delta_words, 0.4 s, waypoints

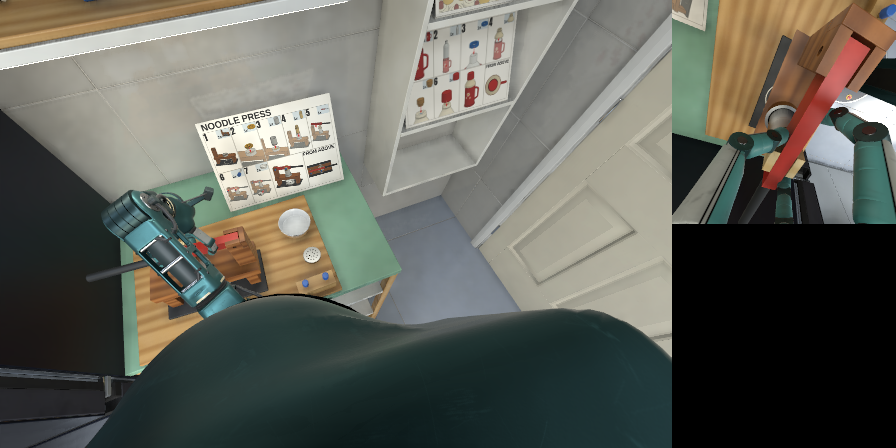R -343 646 313, -1 100 -3, 21 -3 -98, 65, tips 0 -2 150, 43 25 153, -62 36 153. Base. Camera 890, 0 87 50, 100 0 0

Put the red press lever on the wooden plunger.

R right 2 tipaway 0 close 15t500514490i488494499m506497501 B500500500
